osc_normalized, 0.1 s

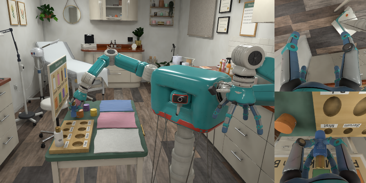R 496 -494 929, 36 -26 -89, 93 20 32, 30, tips 0 -20 122, 19 0 122, 0 24 122, -24 0 122. L 373 443 1136, 0 -1 -100, 0 -100 1, 126, tips 0 73 123, 73 0 123, 0 -73 123, -73 0 123. Base. Camera 1033 704 1426, -64 -72 -29, -75 66 2

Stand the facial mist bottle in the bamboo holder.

[0.060, 0.019, -0.037, 0.000, 0.000, 0.000, 0.76, 0.000, 0.000, 0.000, 0.000, 0.000, 0.000, 0.000, 0.000, 0.000, 0.000, 0.000, 0.000, 0.000, 0.000, 0.000, 0.000, 0.000, 0.000, -1.00, 0.000, 0.000, 0.000, 0.000, 0.000, 0.000, 0.000, 0.000, 0.000, 0.000, 0.000, 0.000, 0.000, 0.000, 0.000]
